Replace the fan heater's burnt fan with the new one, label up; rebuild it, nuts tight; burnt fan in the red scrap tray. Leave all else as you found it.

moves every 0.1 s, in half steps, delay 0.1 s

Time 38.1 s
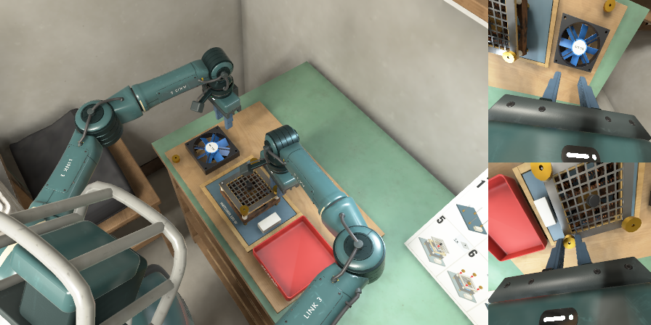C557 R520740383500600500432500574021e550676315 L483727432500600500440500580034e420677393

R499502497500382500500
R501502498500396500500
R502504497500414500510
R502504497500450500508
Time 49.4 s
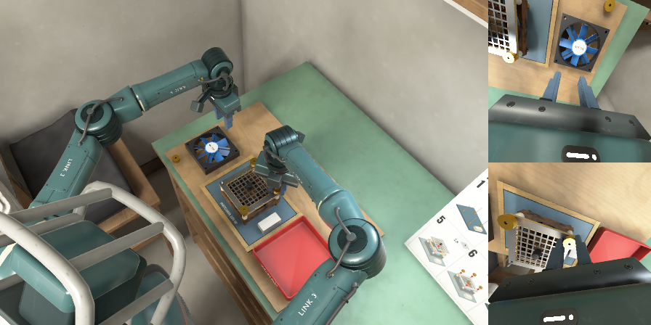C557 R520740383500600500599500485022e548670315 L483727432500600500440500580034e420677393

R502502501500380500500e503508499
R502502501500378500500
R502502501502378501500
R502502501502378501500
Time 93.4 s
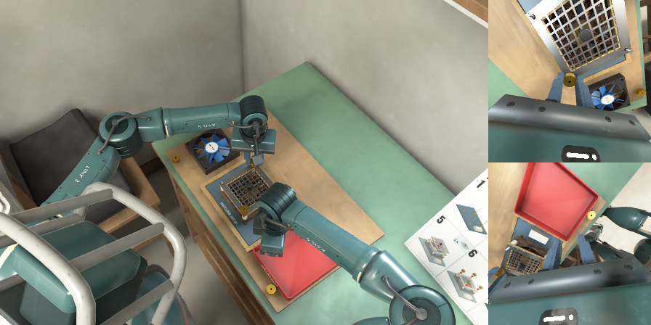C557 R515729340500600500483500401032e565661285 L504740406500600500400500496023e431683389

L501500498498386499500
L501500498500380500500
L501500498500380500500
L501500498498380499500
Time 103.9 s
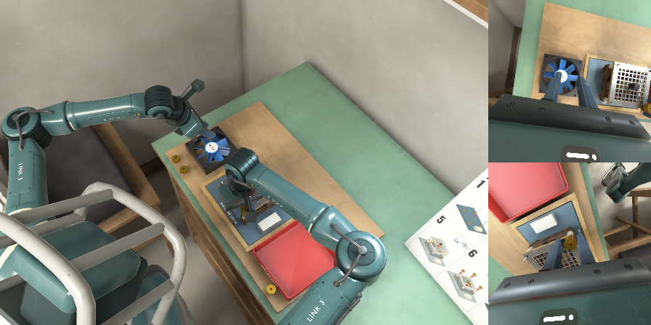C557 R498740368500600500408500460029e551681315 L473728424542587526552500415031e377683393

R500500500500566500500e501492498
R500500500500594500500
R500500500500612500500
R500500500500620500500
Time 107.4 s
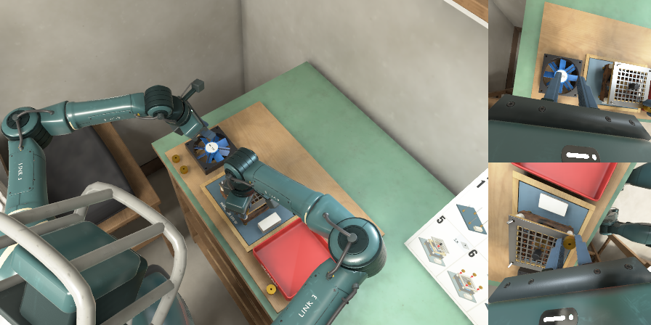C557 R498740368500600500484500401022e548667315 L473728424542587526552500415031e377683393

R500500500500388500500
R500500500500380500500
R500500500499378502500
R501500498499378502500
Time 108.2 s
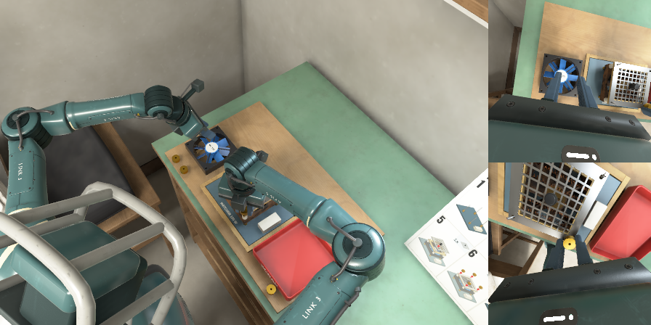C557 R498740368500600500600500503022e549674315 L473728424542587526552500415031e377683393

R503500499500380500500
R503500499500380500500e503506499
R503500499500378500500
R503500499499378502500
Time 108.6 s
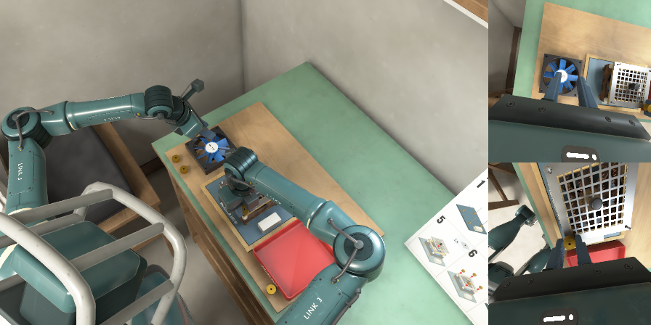C557 R498740368501600500569500572022e550676315 L473728424542587526552500415031e377682393

R503502499499378502500
R503502499499380502500
R503502499500380500500e500502500
R503502499500378500500
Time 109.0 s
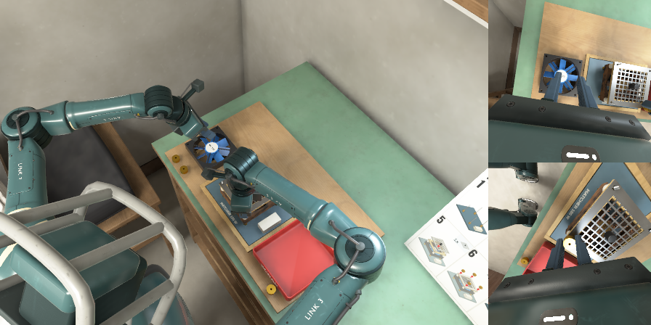C557 R498740368500600500487500599022e550678315 L473728424542587526552500415031e377683393

R503502499500378500500
R503502499500378500500
R503502499500378500500
R503502499499380502500
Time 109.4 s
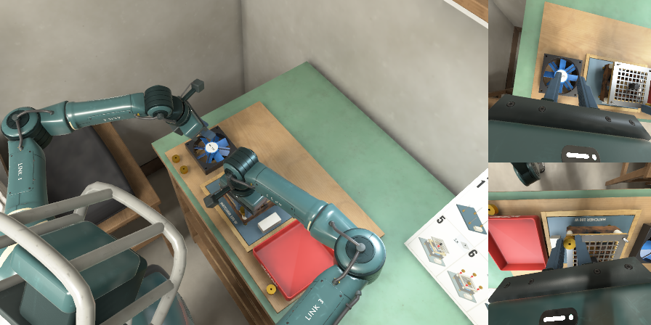C557 R498740368501600500414500551022e550679315 L473728424542587526552500415031e377683393

R503502499499382502500
R503502499500394500500
R503502499500414500510e500500500
R503502499500452500507
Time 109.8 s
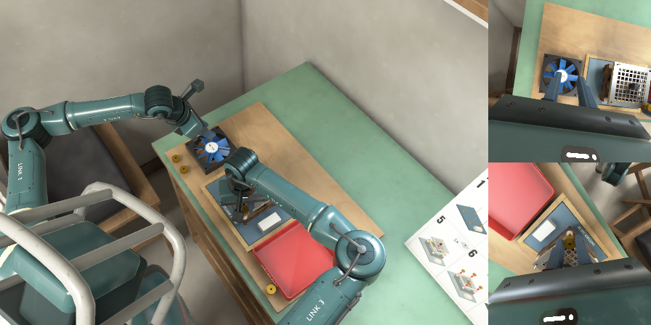C557 R498740368500600500406500466022e551681315 L473728424542587526552500415031e377683393

R503502499500484500500
hold
R497500501500506500500
R499500502500534500500
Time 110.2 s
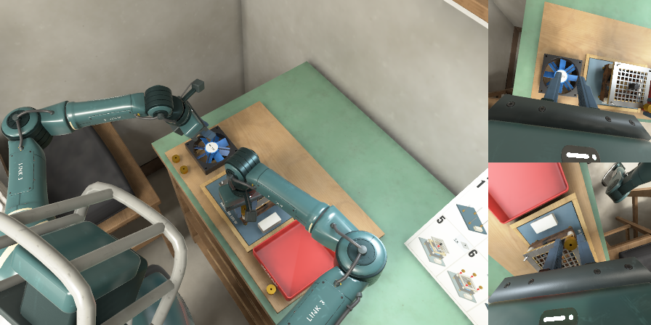C557 R498740368500600500409500460029e551681315 L473728424542587526552500415031e377683393

R500500500500566500500
R500498500500594500500
R500498500500612500500
R500500500500620500500
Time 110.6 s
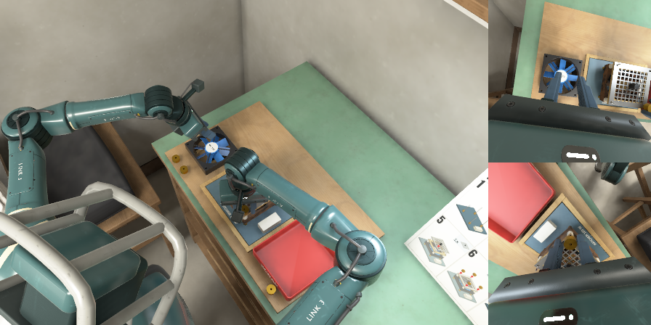C557 R498740368500600500403500523029e551680315 L473728424542587526552500415031e377683393

R500502500500622500500e496488502
R500500500498620499500
R500500500498620499500
R500500500501622498500
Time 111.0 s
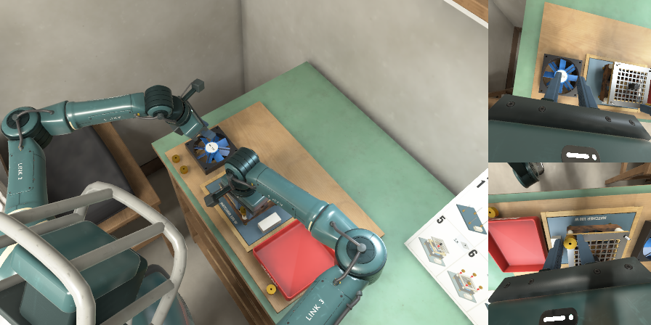C557 R498740368500600499457501590029e550678315 L473728424542587526552500415031e377682393

R500500500501622498500
R500500500500622500500
R500500500500622500500
R500500500500622500500e498486499
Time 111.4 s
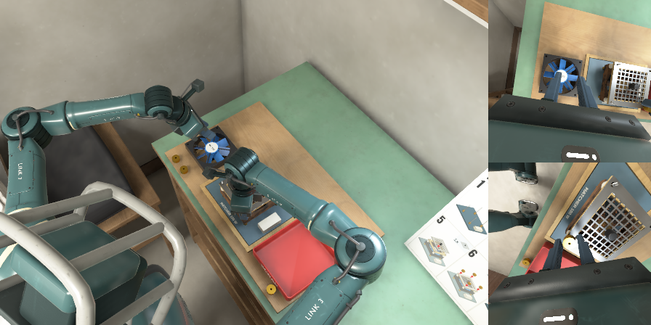C557 R498740368500600500534500594029e550677315 L473728424542587526552500415031e377682393

R500500500500620500500
R500498500501620498500
R500500500499622497500
R498500499500622500500
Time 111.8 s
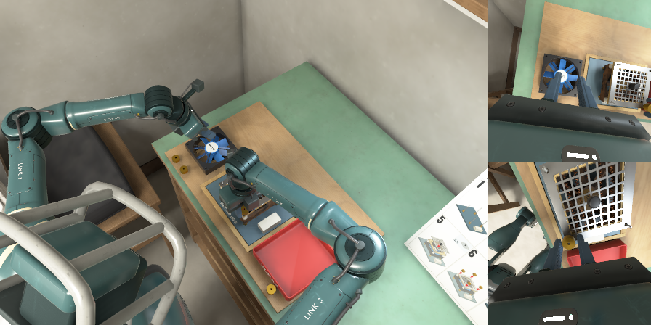C557 R498740368501600500598499521029e550674315 L473728424542587526552500415031e377683393

R500500500500620500500e496482500
R500500500500620500500
R499500502500622500500
R500500500500622500500
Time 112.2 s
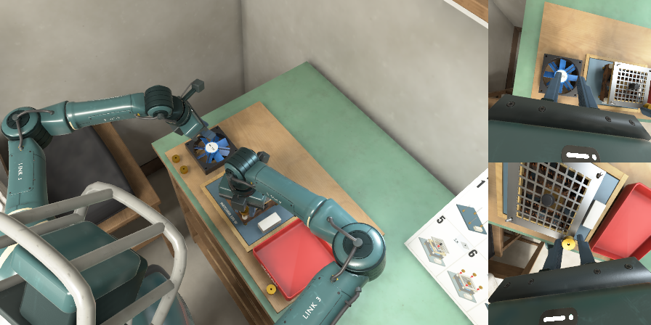C557 R498740368500600500577500437029e549671315 L473728424542587526552500415031e377683393

R500500500500620500500
R500500500500620500500
R500500500498620499500
R500498500498606499500
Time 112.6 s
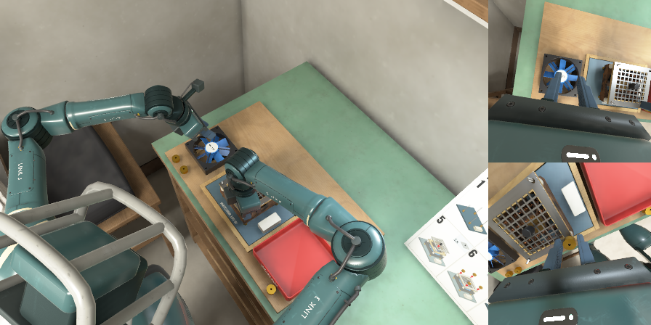C557 R498740368500600500510500401029e548669315 L473728424542587526552500415031e377683393

R500500500500584500489
R500500500500548500500
hold
R500500500500502500500
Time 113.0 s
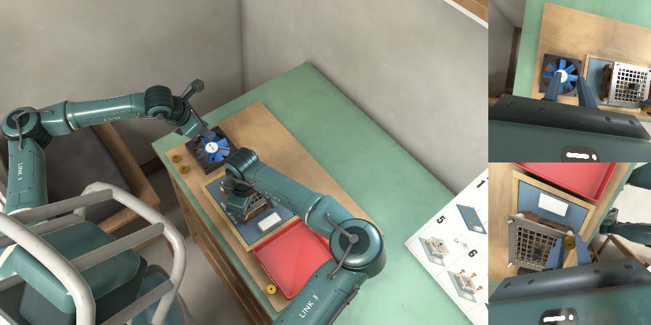C557 R498740368500600500461500408022e548667315 L473728424542587526552500415031e377683393

hold
hold
R500500500500466500500
R500500500500430500500
R500500500500404500500
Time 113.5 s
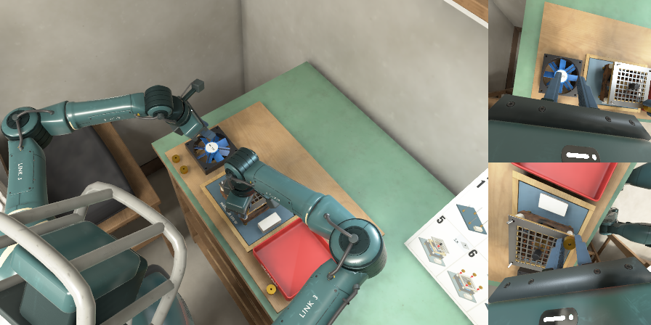C557 R498740368500600500484500401022e548668315 L473728424542587526552500415031e377683393

R500500500500388500500e502508501
R500500500500380500500
R500500500500378500500
R501500498500380500500
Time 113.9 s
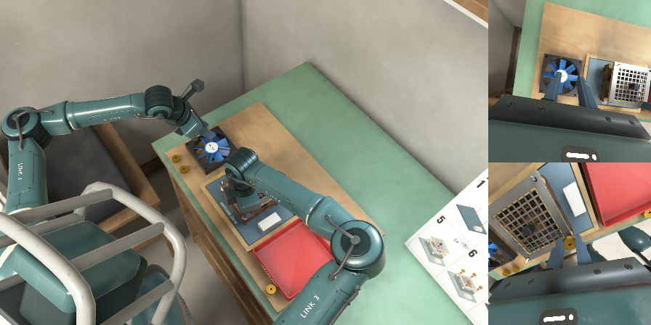C557 R498740368500600500555500417022e549671315 L473728424542587526552500415031e377683393

R501500498500380500500
R501500498499378502500
R501500498499378502500
R501500498500378500500e503508499
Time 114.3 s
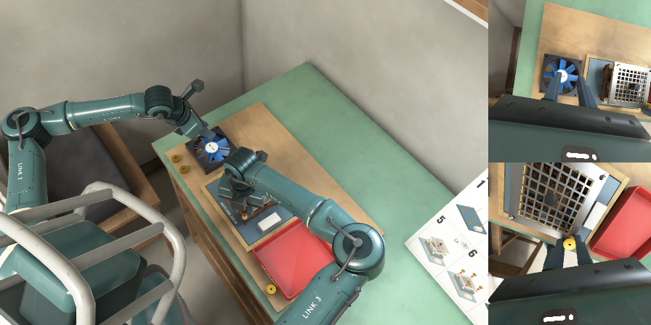C557 R498740368500600500600500491022e550674315 L473728424542587526552500415031e377683393

R502500497500378500500
R502500497500378500500
R504500498500380500500
R504500498499380502500
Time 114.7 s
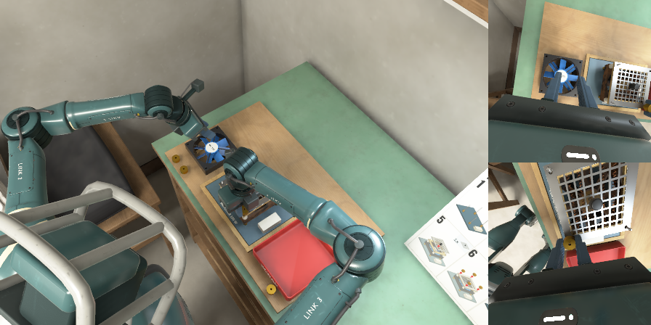C557 R498740368500600500569499573022e550676315 L473728424542587526552500415031e377683393

R504500498500378500500e504506498
R504502498500378500500
R504502498498378499500
R503502499498378499500
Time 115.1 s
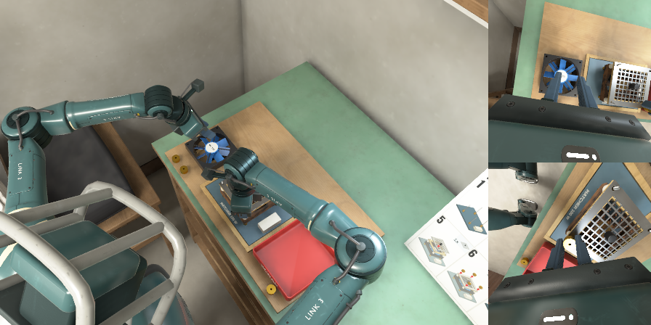C557 R498740368500600500475500597022e551678315 L473728424542587526552500415031e377682393

R504502500500380500500
R504502500500380500500
R504502500500380500500e500500500
R503502499500378500500
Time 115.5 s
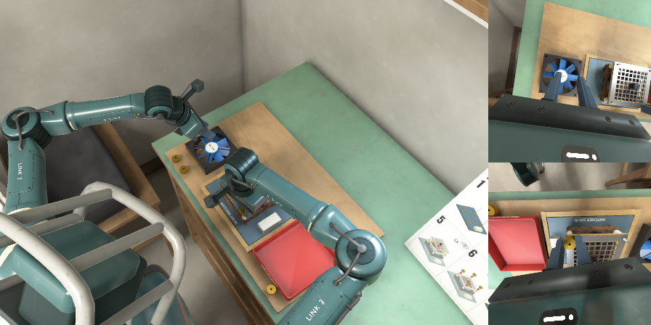C557 R498740368500600500409500541022e551680315 L473728424542587526552500415031e377682393

R503502499500382500500
R503502499500396500500
R503502499500416500510
R502502501500450500507
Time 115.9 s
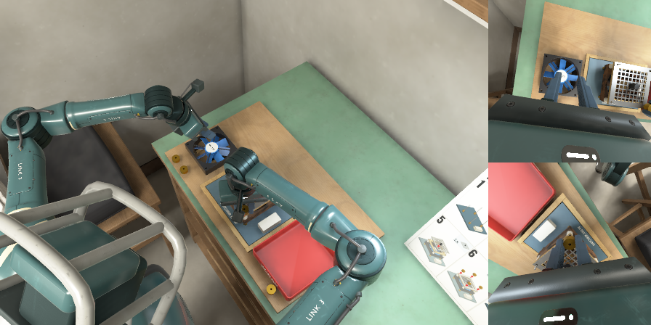C557 R498740368500600500406500467023e551681315 L473728424542587526552500415031e377682393

R502502501500482500500
hold
R500500500500506500500
R500500500500534500500
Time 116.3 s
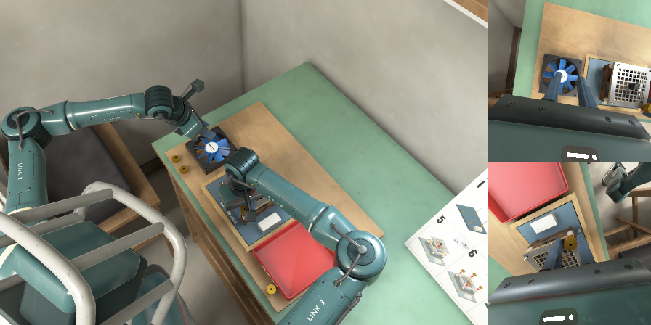C557 R498740368500600500409500459029e551681315 L473728424542587526552500415031e377682393

R500500500500566500500
R500498500500594500500
R500498500500612500500e497486501
R500500500501620498500
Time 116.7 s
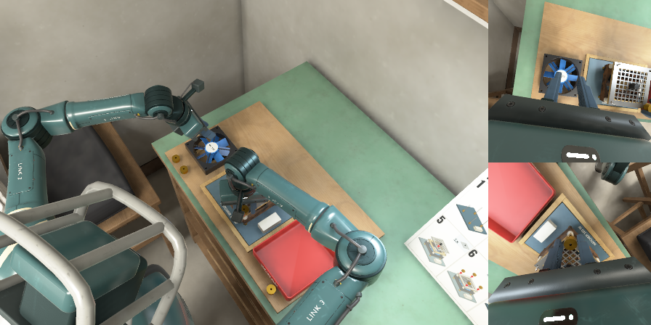C557 R498740368500600500401500512029e551680315 L473728424542587526552500415031e377683393

R498500499500622500500
R500500500500622500500
R500500500500622500500
R499500502500620500500
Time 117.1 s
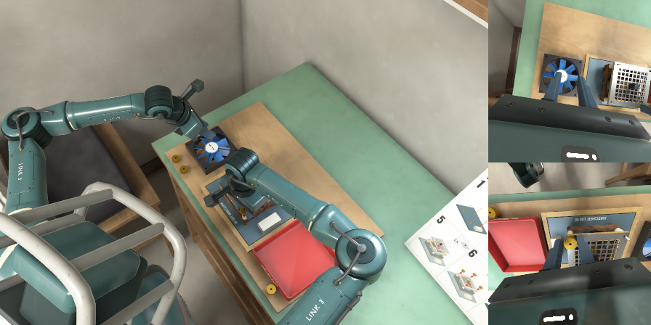C557 R498740368500600500448500585029e551678315 L473728424542587526552500415031e377683393

R500500500500620500500
R500500500498622499500
R500500500498622499500
R500500500501622498500e498484499
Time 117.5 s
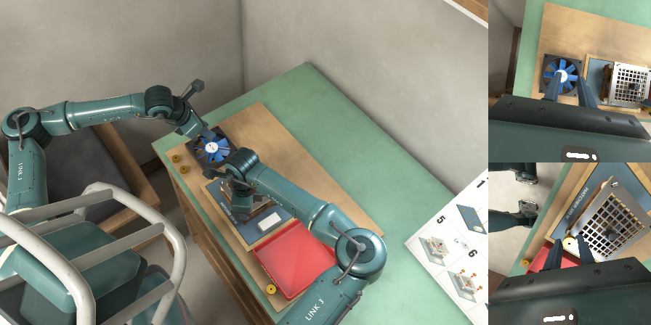C557 R498740368500600499534500594029e550677315 L473728424542587526552500415031e377683393

R500500500501622498500
R500500500500620500500
R500500500500620500500
R500500500500622500500
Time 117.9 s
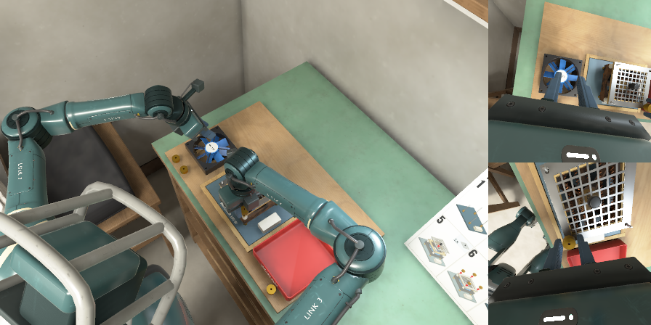C557 R498740368500600500598500522029e550675315 L473728424542587526552500415031e377682393

R498500499500622500500
R500500500501622498500e496482500
R500500500499622497500
R499498502500620500500
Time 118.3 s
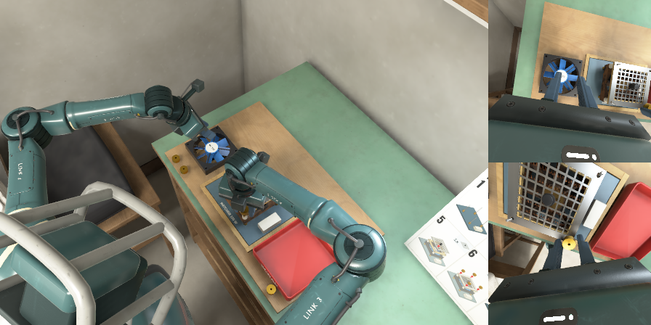C557 R498740368501600500584500446029e549672315 L473728424542587526552500415031e377683393

R500500500500620500500
R500500500500622500500
R500500500500620500500
R500500500500606500500e493480500
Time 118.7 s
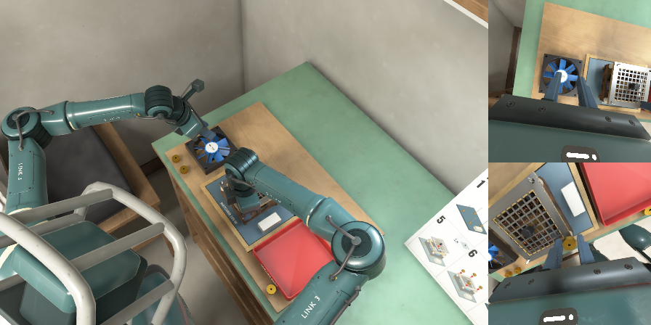C557 R498740368500600500499500400029e548669315 L473728424542587526552500415031e377683393

R500500500500584500489
R500500500500548500500
hold
R500500500500502500500
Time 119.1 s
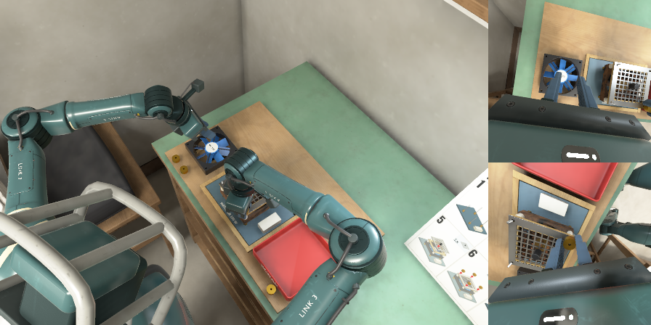C557 R498740368500600500461500408022e548667315 L473728424542587526552500415031e377682393

hold
hold
R500500500500466500500
R500500500500430500500
R500500500500404500500
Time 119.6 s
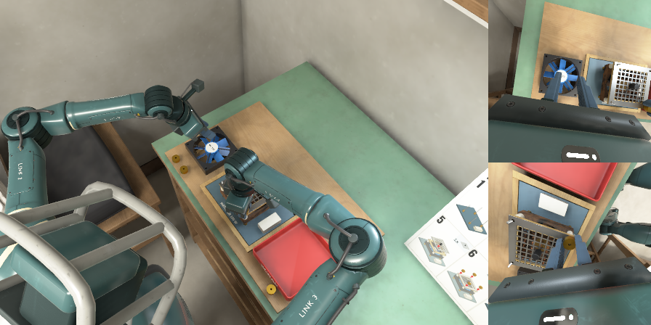C557 R498740368500600500477500403022e548668315 L473728424542587526552500415031e377683393

R500500500500388500500
R500500500500380500500
R500500500500380500500
R501500498500380500500
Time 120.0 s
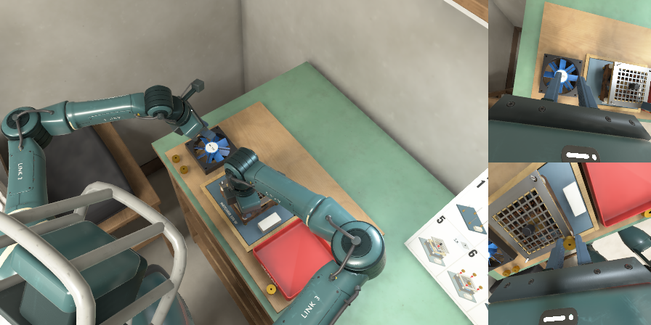C557 R498740368500600500555500417022e549672315 L473728424542587526552500415031e377683393

R501500498500378500500
R501500498500378500500e503508499
R501500498500378500500
R501500498499378502500
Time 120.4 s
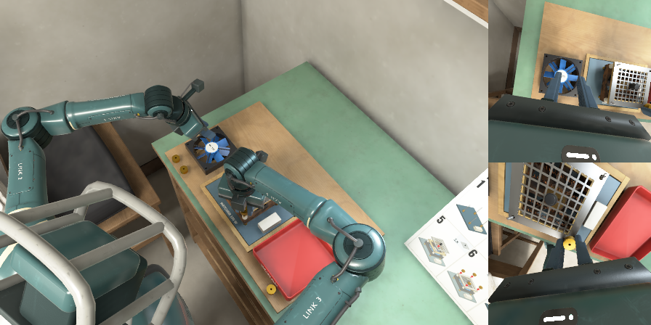C557 R498740368500600500600500502022e550674315 L473728424542587526552500415031e377683393

R501500498499378502500
R501500498500378500500
R503500499500378500500
R504500498500380500500e500502500
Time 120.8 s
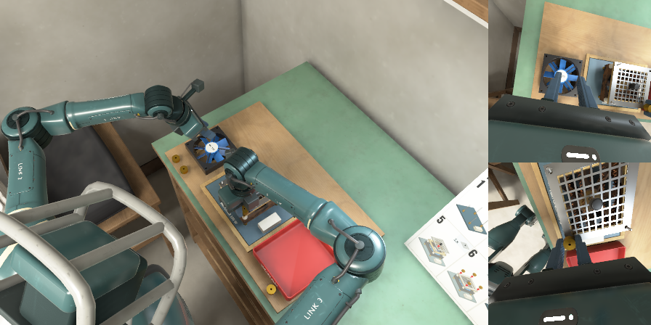C557 R498740368500600500569500573022e550677315 L473728424542587526552500415031e377683393

R503500499500380500500 Le498492499
R503500499500378500500
R503500499500378500500
R503502499500378500500
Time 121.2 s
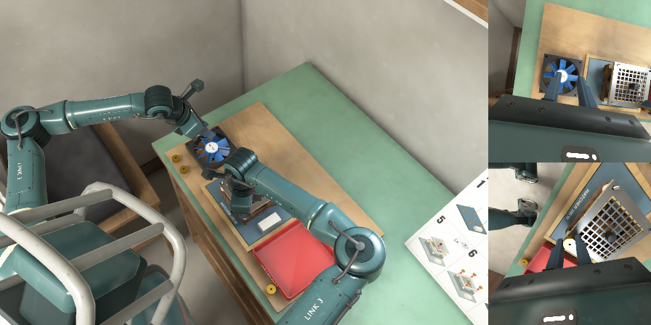C557 R498740368500600500486500599022e550678315 L473728424543587526552500415031e377681393

R503502499500380500500
R503502499500380500500
R503502499500378500500
R503502499499378502500
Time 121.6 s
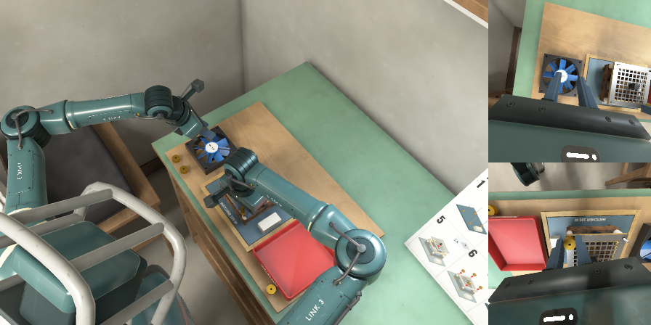C557 R498740368500600500414500551022e551680315 L473728424542587526552500415031e377681393

R503502499499382502500e500500500
R503502499500396500500
R503502499500416500510
R503502499500450500507
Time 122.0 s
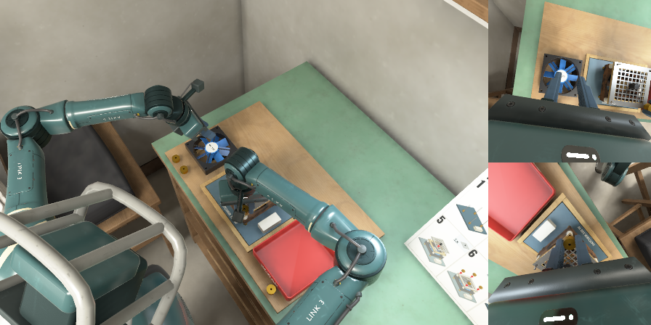C557 R498740368500600500404500473022e551681315 L473728424542587526552500415031e377682393

R502502501500482500500
hold
R497498501500506500500
R500498500500538500500
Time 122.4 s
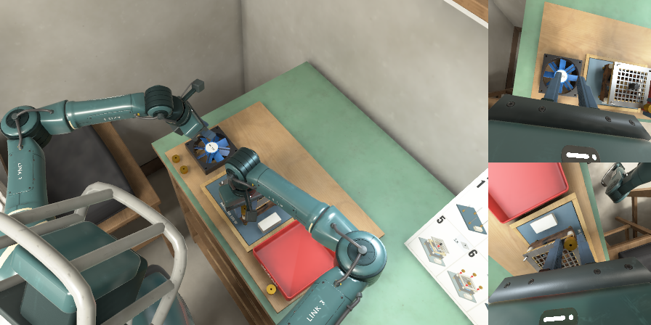C557 R498740368500600500409500459029e551681315 L473728424542587526552500415031e377682393

R500500500501572498500
R500500500501598498500
R500500500500614500500
R500500500500620500500
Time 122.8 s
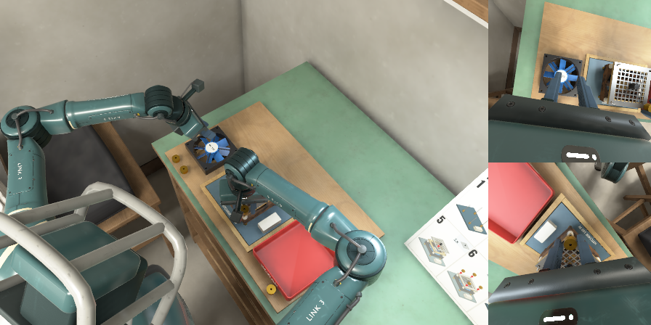C557 R498740368500600500403500526029e551680315 L473728424542587526552500415031e377682393

R500500500500622500500
R498500499500622500500e496490502
R500500500500622500500
R500500500500622500500
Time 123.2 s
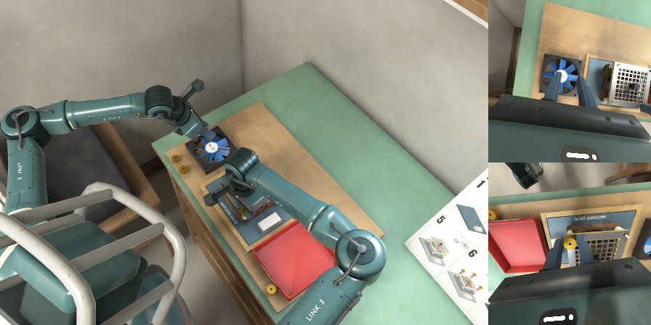C557 R498740368500600500450500587029e551679315 L473728424542587526552500415031e377681393

R500500500500622500500
R500500500500620500500e497486501
R500500500500620500500
R500500500500622500500
